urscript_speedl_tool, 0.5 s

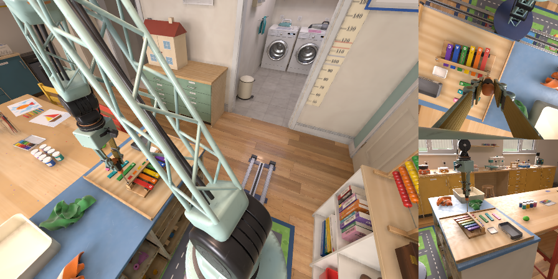R -448 643 502, 0 100 -1, -26 -1 -97, 32. Camera 1648, 0 69 72, 100 0 0

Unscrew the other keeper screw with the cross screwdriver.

speedl(in_tool([0.001, -0.004, -0.002, 0.01, 0.00, -1.56]), a=5)
rq_move(254)
